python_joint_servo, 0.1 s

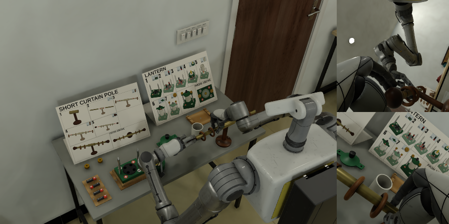R joints 53 37 -69 131 26 -98 86, 535 -40 130, -1 0 -100, 100 10 -1, 1, tips 17 38 133, 18 63 135, 7 49 67, -11 46 60. L joints 8 20 6 106 118 -80 -96, 519 127 129, 35 -86 -37, 37 49 -79, 56, tips 13 -15 134, 26 -87 135, 7 -87 135, -11 -44 71. Torso joints 716. Base. Camera -489 763 1441, 65 -34 -68, -45 -89 1
right.servo_j([0.930, 0.650, -1.208, 2.279, 0.457, -1.716, 1.509])
right.gripper.move(0.001)
right.move_thumb(0.017, 0.038, 0.133)
right.move_index(0.018, 0.063, 0.135)
right.move_middle(0.007, 0.049, 0.067)
right.move_ring(-0.011, 0.046, 0.060)
left.servo_j([0.141, 0.352, 0.098, 1.857, 2.064, -1.392, -1.684])
left.gripper.move(0.056)
left.move_thumb(0.013, -0.015, 0.134)
left.move_index(0.026, -0.087, 0.135)
left.move_middle(0.007, -0.087, 0.135)
left.move_ring(-0.011, -0.044, 0.071)
torso.move(0.716)
base.move(0.000, 0.000, 0.000)

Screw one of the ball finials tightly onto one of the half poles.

right.servo_j([0.935, 0.653, -1.202, 2.284, 0.461, -1.720, 1.508])
right.gripper.move(0.000)
right.move_thumb(0.024, 0.068, 0.120)
right.move_index(0.023, 0.034, 0.121)
right.move_middle(0.007, 0.049, 0.068)
left.servo_j([0.138, 0.372, 0.116, 1.858, 2.086, -1.394, -1.642])
left.move_thumb(0.013, -0.016, 0.134)
left.move_ring(-0.011, -0.044, 0.070)
